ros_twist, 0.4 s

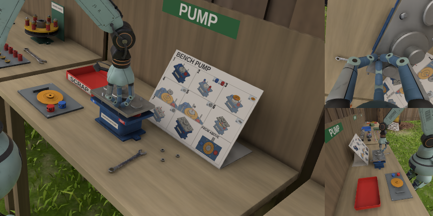R 399 -134 143, 7 5 -100, 100 -5 7, 7, tips 0 -11 146, 9 6 145, -11 6 146. Base. Camera -324 -1022 758, 64 60 -48, 73 -68 12

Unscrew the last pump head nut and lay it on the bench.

twist: {linear: {x: 0.000, y: 0.000, z: 0.001}, angular: {x: -0.13, y: -0.11, z: 2.09}}
gripper: {position: 0.000}
thumb: {thumb_x: 0.000, thumb_y: 0.000, thumb_z: 0.000}
index: {index_x: 0.000, index_y: 0.000, index_z: 0.000}
middle: {middle_x: 0.000, middle_y: 0.000, middle_z: 0.000}
cmd_vel: {linear: {x: 0.000, y: 0.000}, angular: {z: 0.000}}
